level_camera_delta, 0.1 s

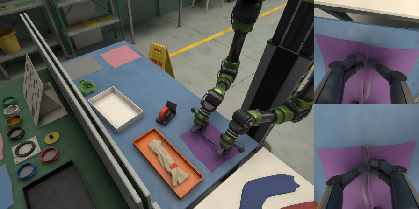R 210 930 676, 0 100 0, 81 0 58, 6, tips 0 -9 140, 12 13 143, -12 14 143. L 316 929 534, 0 100 0, -79 0 -61, 9, tips 0 15 144, 12 -12 145, -12 -12 145. Base. Camera 944, -2 72 69, 100 3 0

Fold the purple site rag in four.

R501502500500500500494t500502501i500496500m500497500 L501503500500500500514t500508502i500491502m500491502 B500500500
